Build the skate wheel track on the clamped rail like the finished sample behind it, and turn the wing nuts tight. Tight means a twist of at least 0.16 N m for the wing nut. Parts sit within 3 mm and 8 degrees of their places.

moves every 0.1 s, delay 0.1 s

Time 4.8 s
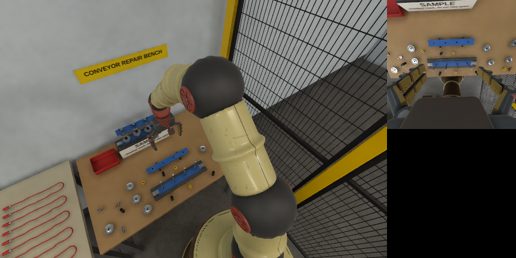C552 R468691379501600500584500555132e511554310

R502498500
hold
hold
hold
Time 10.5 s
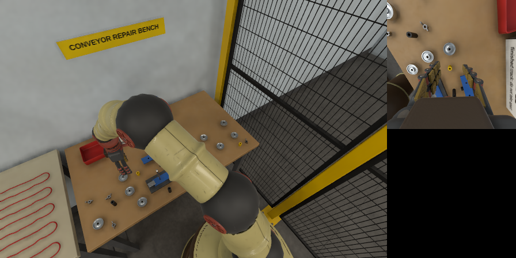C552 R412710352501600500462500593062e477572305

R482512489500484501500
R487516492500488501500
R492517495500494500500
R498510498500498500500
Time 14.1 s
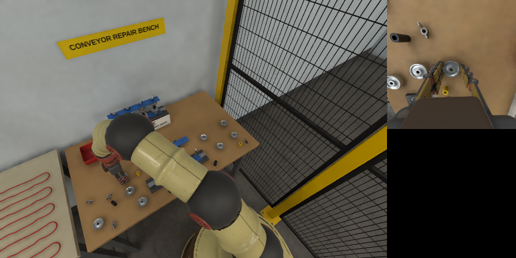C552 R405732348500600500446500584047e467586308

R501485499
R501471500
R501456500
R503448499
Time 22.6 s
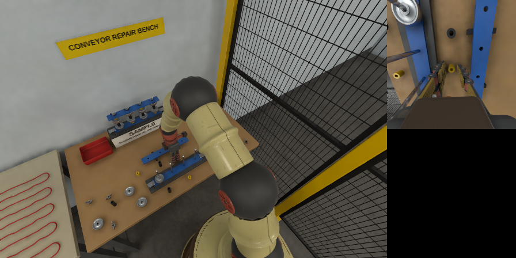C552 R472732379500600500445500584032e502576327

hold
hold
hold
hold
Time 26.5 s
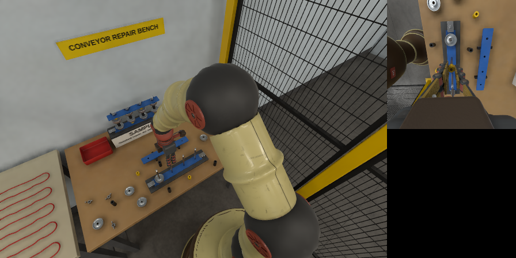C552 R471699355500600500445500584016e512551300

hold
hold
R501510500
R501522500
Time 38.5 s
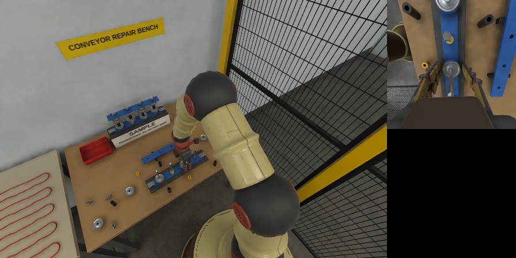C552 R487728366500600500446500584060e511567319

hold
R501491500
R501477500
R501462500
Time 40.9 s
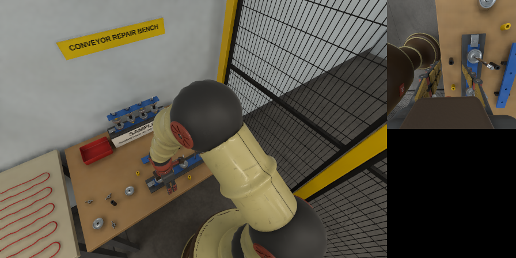C552 R469716332500600500446500584060e505555296

R500524497
R500523498
R501519499
R502513498
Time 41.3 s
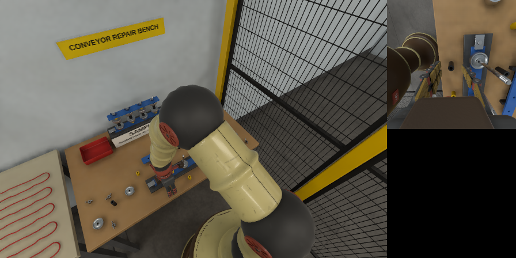C552 R469727331501600500446500584051e500562300

R501506499
hold
R501498500
hold
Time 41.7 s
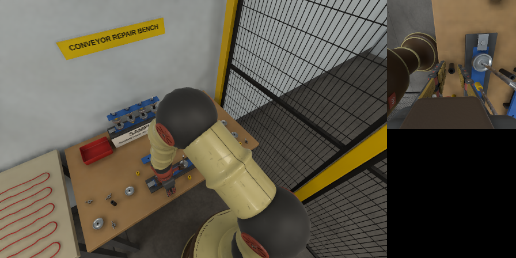C552 R469729331500600500446500584032e499563301

hold
hold
R501499499500500500477
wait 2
R501498500
hold
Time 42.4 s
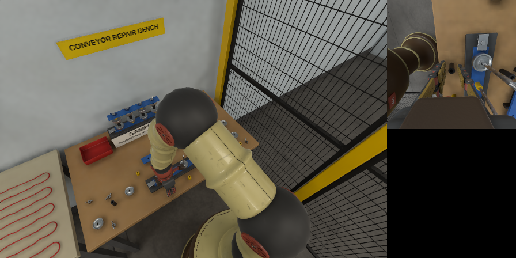C552 R469729331500600500446500584029e499563301

hold
hold
hold
hold
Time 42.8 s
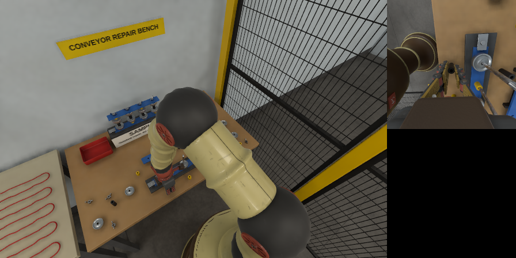C552 R469729331500600500446500584016e499563301

hold
R501491499
R501479499
R501464499
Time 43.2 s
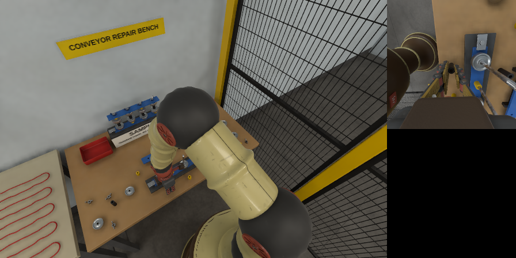C552 R469726331500600500446500584015e500562301

R502453499
R501447500
R501446500
R497449504
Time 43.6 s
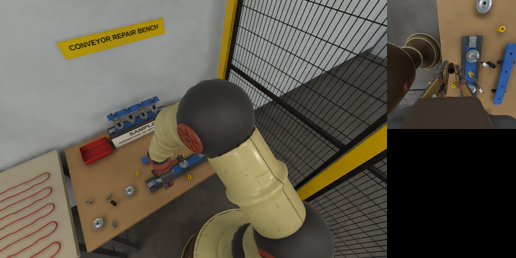C552 R469704331500600501446499584015e512548288

R490454511499499500500
R480467520
R472485529
R472500530
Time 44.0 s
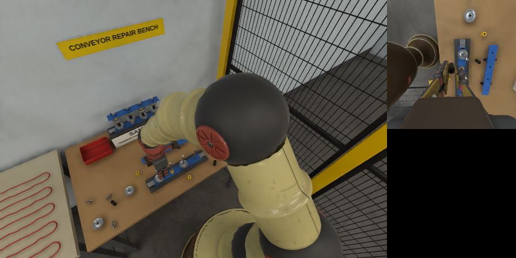C551 R461690339500600500445500584015e513546288

R479509523
R490509511
R498503502
hold
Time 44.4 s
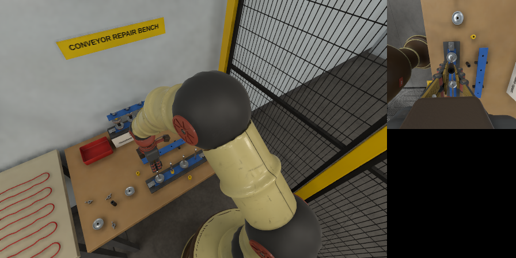C552 R456693345500600500445500584015e508549292

hold
hold
R500500501
R501500501
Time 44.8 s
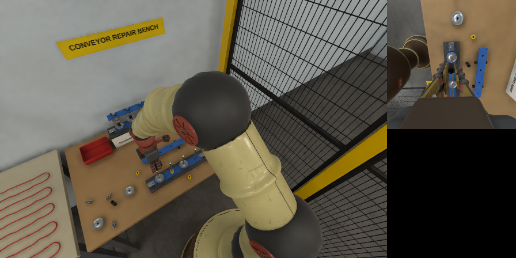C552 R455693345500600500445500584015e508549293

R502500500
R502501499
R501503499
R501505499
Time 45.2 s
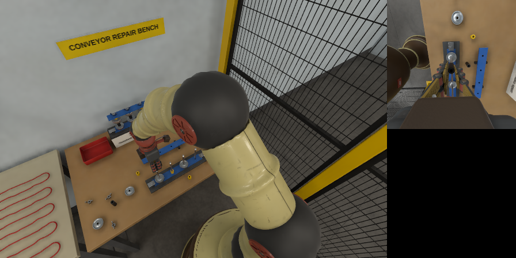C552 R455695346500600500445500584015e507550294

R501503499
hold
hold
hold
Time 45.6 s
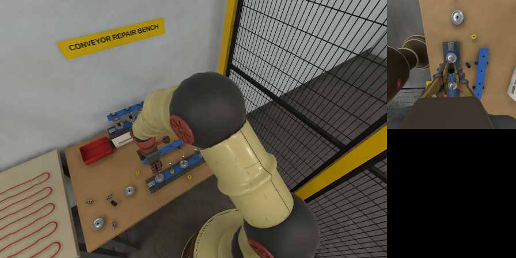C552 R455696345500600500445500584015e507551294

hold
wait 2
R502498499
hold
hold
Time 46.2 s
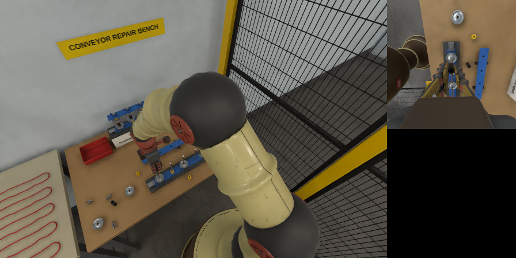C552 R455696345500600500445500584015e507550294

hold
R501513499
R501528499
R501541500
R502545499
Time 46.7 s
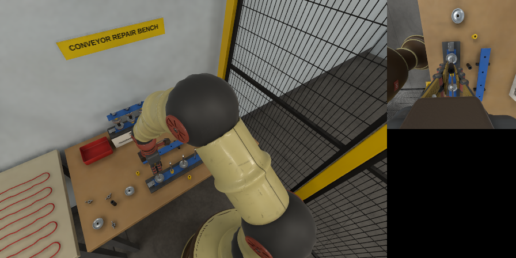C552 R455704346500600500445500584015e502556299

R502538499
R502526499
R502512499
hold
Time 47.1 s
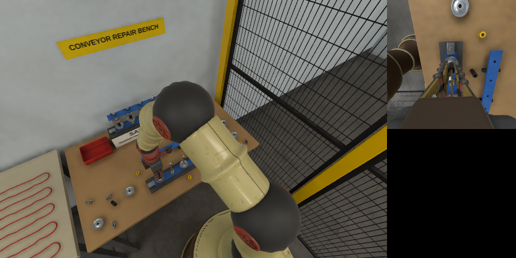C552 R456719345500600500445500584015e497562304

R502500499
hold
R502500499500501500540
R502499499500501500540
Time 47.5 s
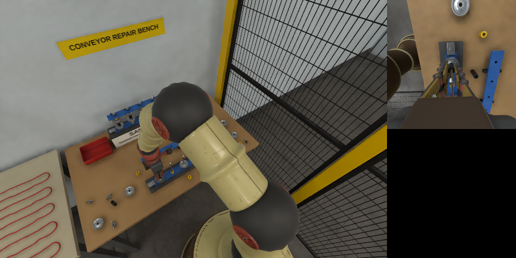C552 R455719345500600500445500584015e497562304

R502499499500500500540
R502498499500500500540
R502498499500500500540
R501497499500500500540
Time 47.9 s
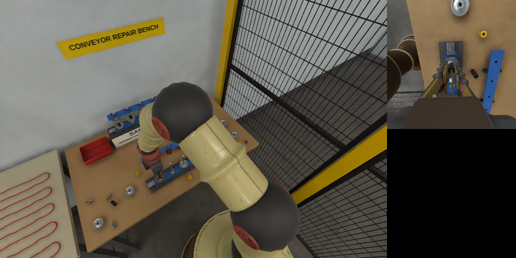C552 R456719345500600500446500584017e497562304

R501494499500500500540
R501484500
R501473500
R501460499
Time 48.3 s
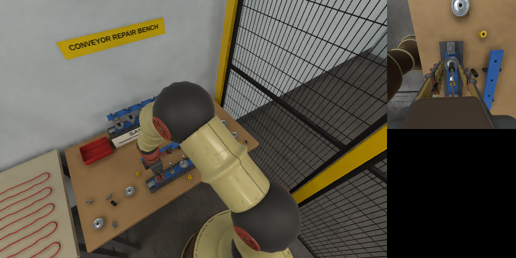C552 R456715345500600500446500584052e500559301

R499453497
R489458490
R478471481
R467485473
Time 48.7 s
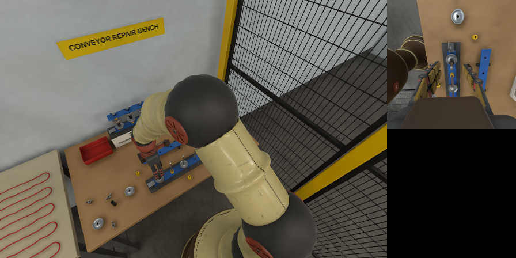C552 R452698343499600501446499584062e504551293

R462495469
R462502467
R462505467
R463508467
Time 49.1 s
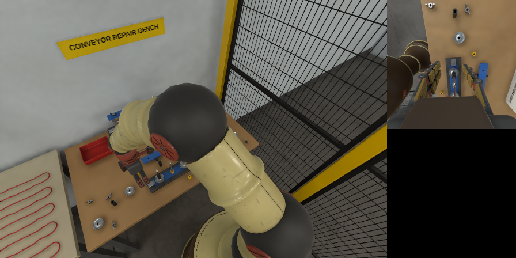C552 R438696331500600501446500584062e499552289

R463510468
R463512468
R462512468
R462512468
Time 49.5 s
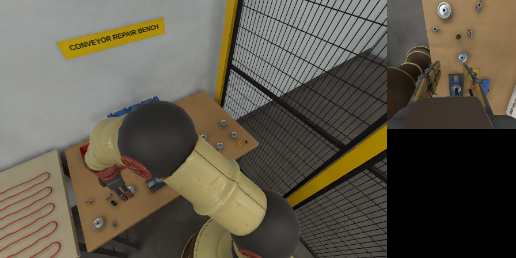C552 R420702316501600501446500584062e485558284

R463512468
R463513467
R463513468
R465515470
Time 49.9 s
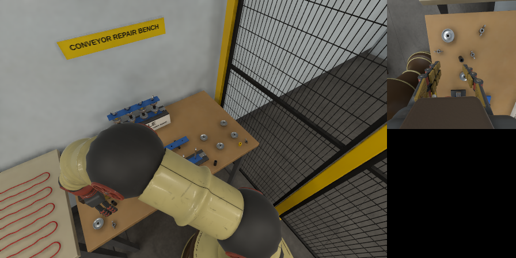C552 R403707303501600500446500584062e474565279

R469518473
R479520481
R490519490
R498511496
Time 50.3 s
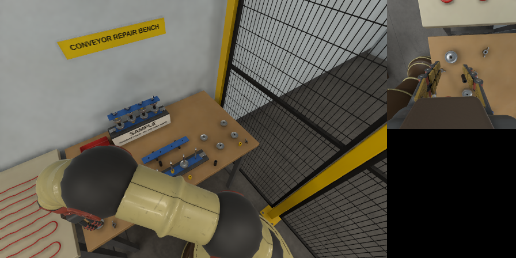C551 R393715294501600500446500584062e467572277

R501503499
hold
hold
R498508499
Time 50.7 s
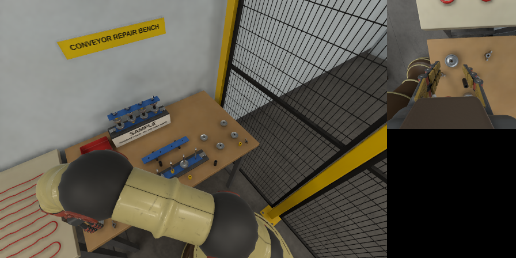C551 R392718293500600500446500584062e465574276

R497518498
R498524497
R499523498
R500519499
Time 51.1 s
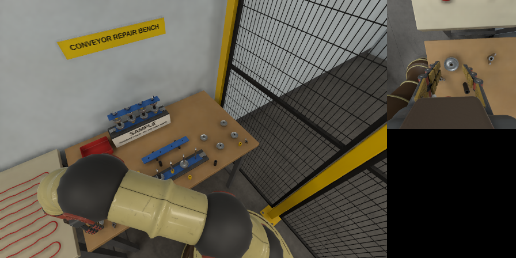C551 R390725292500600500446500584062e461579277

R501513499
R502506499
hold
hold
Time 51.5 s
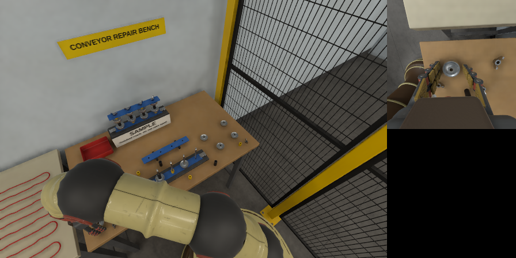C551 R390732292500600500446500584062e459583277

R502498499500500500475
hold
hold
R501498500
hold
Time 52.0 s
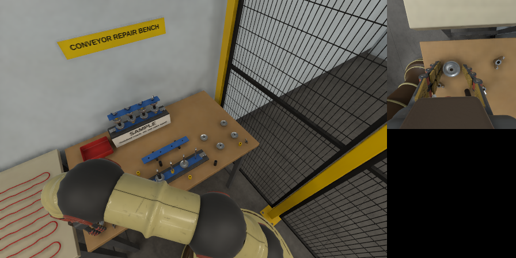C551 R390732292500600500446500584053e459583277

hold
hold
hold
R501496499
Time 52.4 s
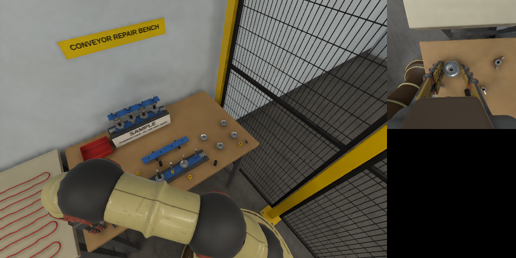C551 R390732292500600500446500584047e459583277

R501485499
R502472501
R510461506
R520458513
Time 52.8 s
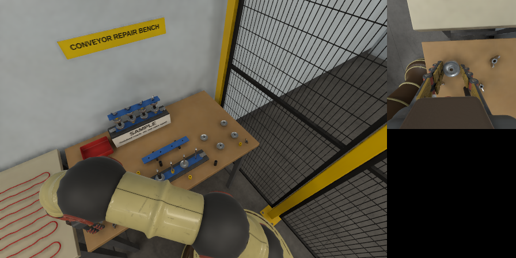C551 R391724293499600500446500584047e464576277

R529464522
R536473528
R539479531
R539479531
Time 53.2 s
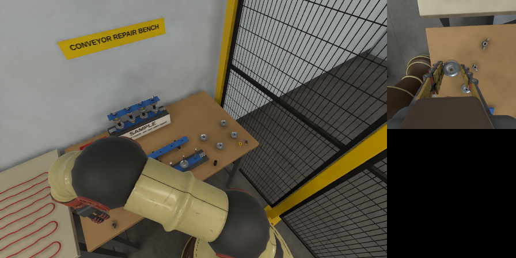C551 R403711303499600500446500584047e476565281

R539479530
R540478530
R540478530
R540478530
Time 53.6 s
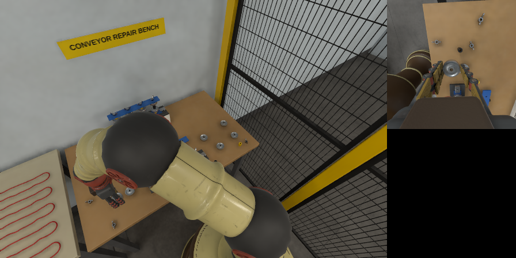C552 R419702316499600500446500584047e489557285

R539479531
R539481532
R540486532
R542491532
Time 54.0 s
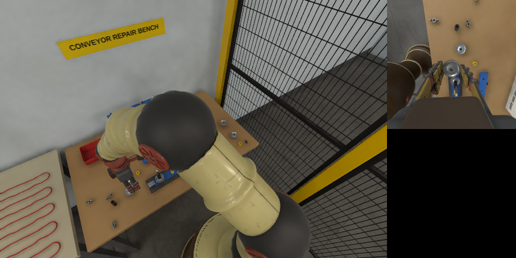C552 R433695328499600500446500584047e498552287

R541495532
R539499530
R530505524
R520510515
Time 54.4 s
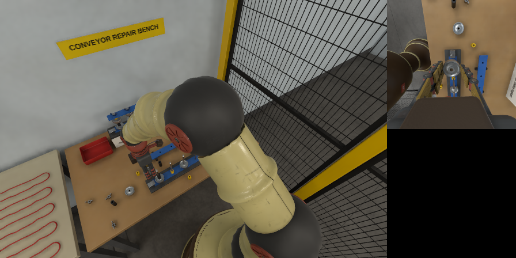C552 R452694342499600499446500584047e507550292

R509508506
R503502501
hold
hold
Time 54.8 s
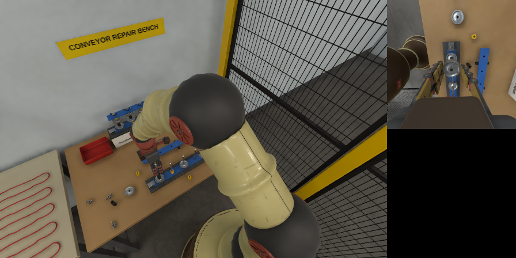C552 R455697345500600500446500584047e507551294

R502499500
R502499501
R502500500
R501501499
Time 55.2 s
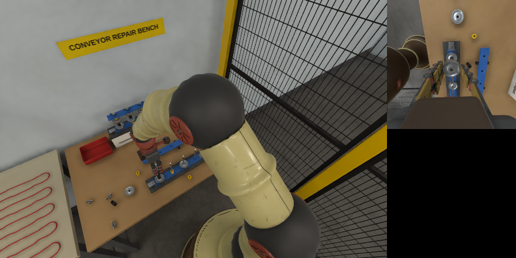C552 R455697345500600500446500584047e506551294

R501503499
R501504500
R502503500
hold
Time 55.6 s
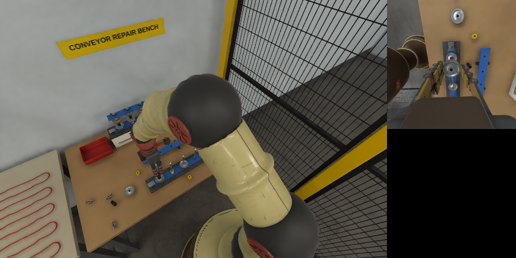C552 R455699345500600500446500584047e506552295

hold
hold
R502506499
R502515499
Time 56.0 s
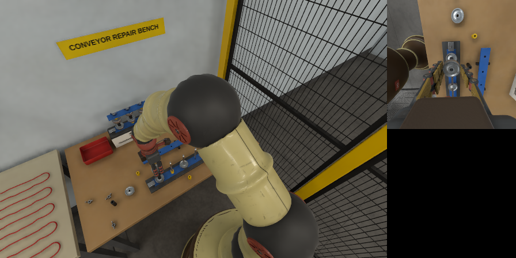C552 R456700345500600500446500584047e506552295

R502523499
R502526500
R502521500
R502514499
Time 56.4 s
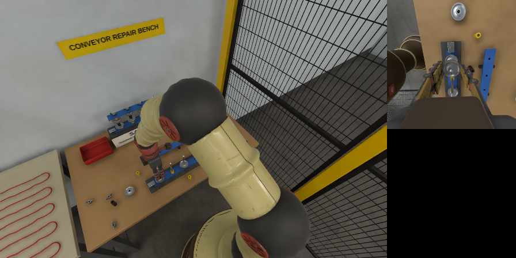C552 R456711345500600500446500584047e501558300

R502506499
hold
hold
R502500499500500500515
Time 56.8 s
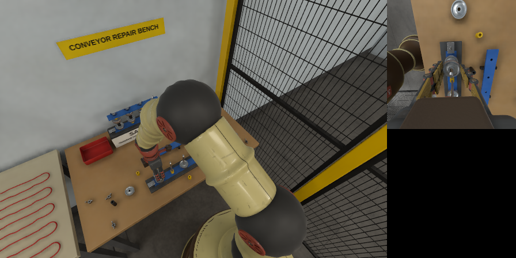C552 R455712346500600500446500584047e500559301

hold
hold
hold
hold
hold
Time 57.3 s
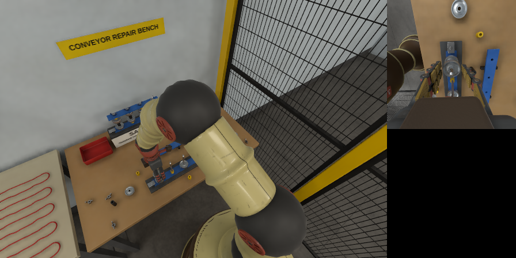C552 R456713345500600500446500584062e500559301

R501491499
R501479500
R498466499
R493457496
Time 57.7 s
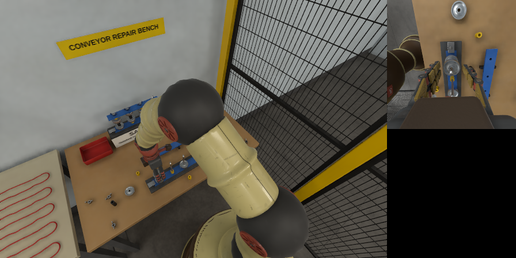C552 R456707345500600500446500584062e503555297

R480463491
R465480484
R454496480
R451504479
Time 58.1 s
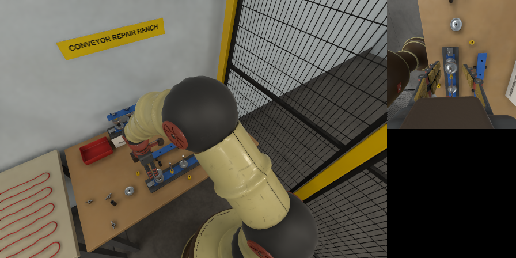C552 R444696341500600501446500584062e499553293

R453510480
R457517481
R465527484
R475536488
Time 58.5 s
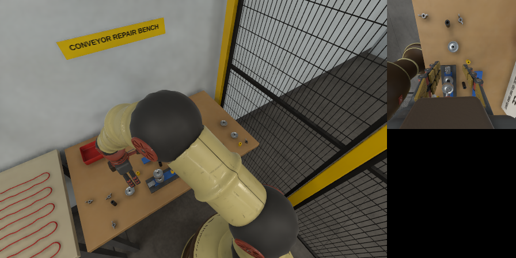C552 R425702333501600500446500584062e487560293

R486538493
R495532497
R501520499
R503508499
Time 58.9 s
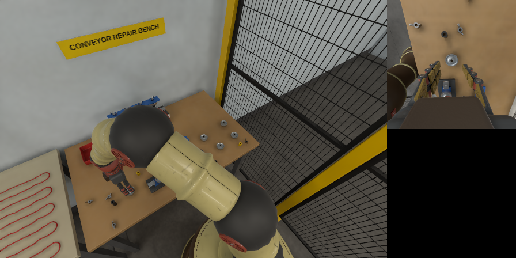C552 R419717330501600500446501584062e480569295

R502500499
hold
hold
hold
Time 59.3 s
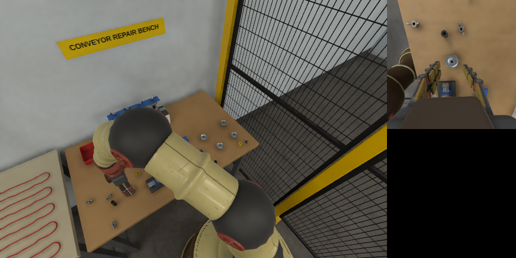C552 R419718330500600500446500584062e479569295

R499509500
R498518499
R499524498
R499523499
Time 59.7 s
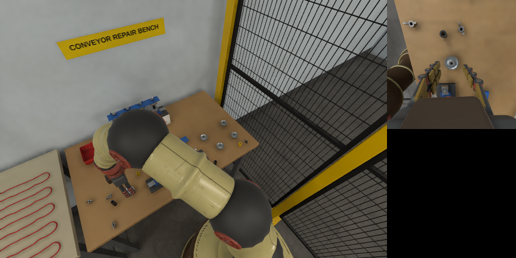C552 R418722330500600500446500584062e477572297

R501519499
R502513499
R501506499
hold
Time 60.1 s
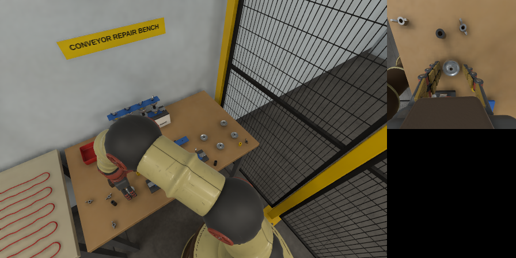C552 R418732330500600500446500584062e473578299

hold
hold
R502498500500500500475
hold
R501498499
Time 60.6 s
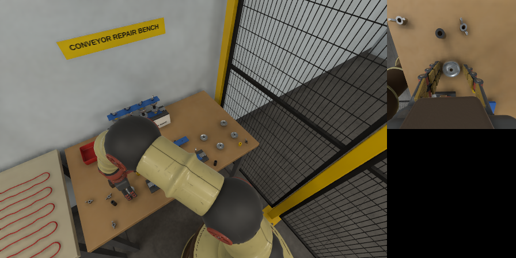C552 R418732330500600500446500584062e473578299

hold
hold
hold
hold
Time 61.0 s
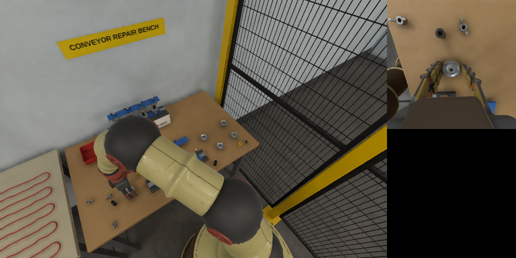C552 R418732330500600500446500584049e473578299

hold
hold
hold
R501491500
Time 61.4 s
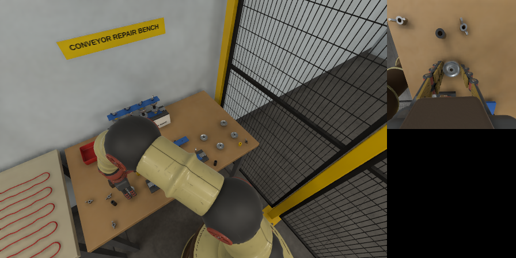C552 R418732330500600500446500584047e473578299

R501479500
R501464500
R502452499
R504447500
